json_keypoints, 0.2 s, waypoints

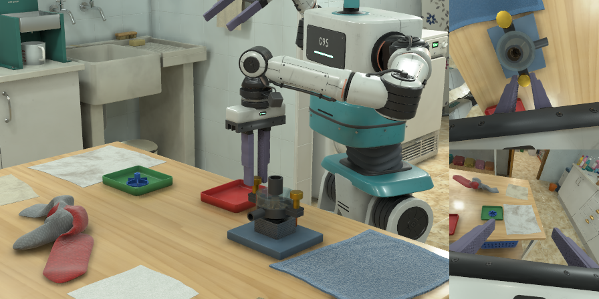R 300 -361 394, 84 7 -54, 14 -98 10, 128. L 481 300 132, 0 0 -100, 98 22 0, 27. Base. Camera 1131 1721 668, -36 -89 -29, -93 38 -1
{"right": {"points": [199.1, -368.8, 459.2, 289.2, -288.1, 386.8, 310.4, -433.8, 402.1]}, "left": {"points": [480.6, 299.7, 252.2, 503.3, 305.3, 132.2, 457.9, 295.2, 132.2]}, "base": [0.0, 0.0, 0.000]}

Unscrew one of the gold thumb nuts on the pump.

{"right": {"points": [199.0, -369.4, 459.3, 289.1, -288.7, 386.9, 310.3, -434.4, 402.1]}, "left": {"points": [480.6, 298.5, 252.1, 508.3, 304.6, 132.1, 453.0, 293.1, 132.0]}, "base": [-0.1, 0.0, 0.000]}
